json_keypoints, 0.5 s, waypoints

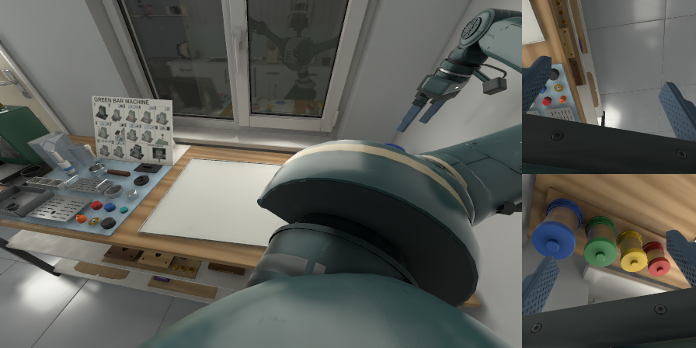R -71 -713 307, 12 -7 -99, 52 86 0, 110. L 480 31 352, 0 0 -100, 0 100 0, 110. Base. Head -60 40. Camera 72 -74 517, 38 -66 -64, -87 -50 0
{"right": {"points": [-86.1, -704.4, 425.9, -104.8, -768.5, 306.9, -38.0, -657.4, 307.2]}, "left": {"points": [479.6, 31.4, 471.7, 479.6, 96.4, 351.7, 479.6, -33.6, 351.8]}, "base": [0.0, 0.0, 0.000], "head": [-1.046, 0.699]}

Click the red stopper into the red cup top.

{"done": true}
